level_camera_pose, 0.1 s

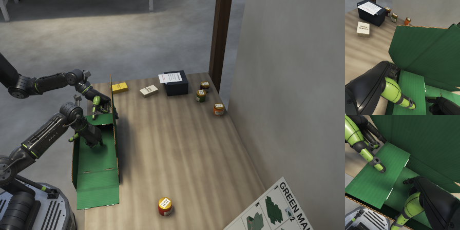R -354 952 889, -43 90 11, 90 41 16, 80, tips 11 -20 119, 22 109 123, 5 40 64, -9 37 59, -21 38 54. L -292 915 1009, 22 55 -80, -81 -36 -47, 64, tips 17 8 124, 19 -101 126, 6 -40 64, -9 -38 58, -21 -37 55. Base. Camera 989, 0 67 75, 100 -1 0
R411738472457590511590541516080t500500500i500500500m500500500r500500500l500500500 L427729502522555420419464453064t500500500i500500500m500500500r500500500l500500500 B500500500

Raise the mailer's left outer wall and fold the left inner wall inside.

R411740472454588509589544515076t502505503i501503499r499500501l501499501 L427731503524560423415474454061t495502499i499506501r500500501l501500500
